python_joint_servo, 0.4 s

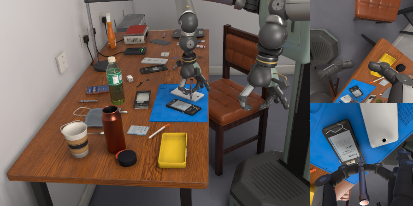R joints 107 37 -115 117 -68 6 -23, 457 -159 67, -2 4 -100, -98 -19 1, 5, tips 0 -13 129, 23 81 144, 0 10 131, -23 81 144. L joints 137 55 -123 125 -77 14 -25, 473 287 218, 18 1 -98, 98 -2 18, 26, tips 0 23 129, 23 -102 129, 0 -21 131, -23 -102 129. Torso joints 631. Base. Camera 1066 996 770, -30 -81 -49, -92 39 -8
right.servo_j([1.864, 0.644, -2.011, 2.044, -1.195, 0.112, -0.398])
right.gripper.move(0.005)
right.move_thumb(0.000, -0.013, 0.129)
right.move_index(0.023, 0.081, 0.144)
right.move_middle(0.000, 0.010, 0.131)
right.move_ring(-0.023, 0.081, 0.144)
left.servo_j([2.390, 0.963, -2.152, 2.185, -1.342, 0.252, -0.442])
left.gripper.move(0.026)
left.move_thumb(0.000, 0.023, 0.129)
left.move_index(0.023, -0.102, 0.129)
left.move_middle(0.000, -0.021, 0.131)
left.move_ring(-0.023, -0.102, 0.129)
torso.move(0.631)
base.move(0.000, 0.000, 0.000)

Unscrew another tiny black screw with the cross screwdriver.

right.servo_j([1.809, 0.658, -1.934, 2.062, -1.252, 0.046, 0.569])
right.gripper.move(0.000)
right.move_thumb(0.000, 0.008, 0.112)
right.move_index(0.023, 0.082, 0.144)
right.move_middle(0.000, -0.023, 0.100)
right.move_ring(-0.023, 0.082, 0.144)
left.servo_j([2.390, 0.962, -2.152, 2.185, -1.343, 0.253, -0.442])
left.gripper.move(0.027)
left.move_thumb(0.000, 0.024, 0.129)
torso.move(0.630)
